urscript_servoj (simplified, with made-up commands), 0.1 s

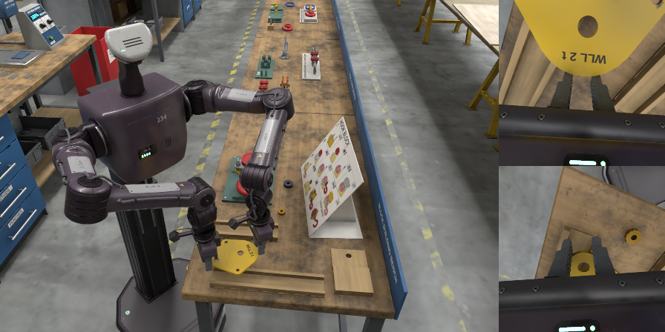R joints 99 20 -113 104 -69 4 107, 427 -51 942, 0 0 -100, -91 41 0, 26. L joints 98 26 -112 93 -71 5 43, 499 108 945, 1 0 -100, -92 40 -1, 24. Torso joints 789. Base. Camera 1102 -511 1920, -58 55 -60, 70 72 -1
right: servoj([1.7339, 0.3492, -1.9713, 1.8092, -1.2020, 0.0656, 1.8690])
right: rq_move(195)
left: servoj([1.7079, 0.4529, -1.9558, 1.6150, -1.2348, 0.0914, 0.7425])
left: rq_move(200)
set_torso([0.789])
set_base([0.000, 0.000, 0.0000])

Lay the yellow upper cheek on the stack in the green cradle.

right: servoj([1.7594, 0.3638, -1.9662, 1.8393, -1.1691, 0.0688, 1.7725])
right: rq_move(200)
left: servoj([1.7137, 0.4918, -1.9304, 1.7135, -1.2389, 0.0963, 0.8956])
set_base([0.000, 0.000, -0.0002])
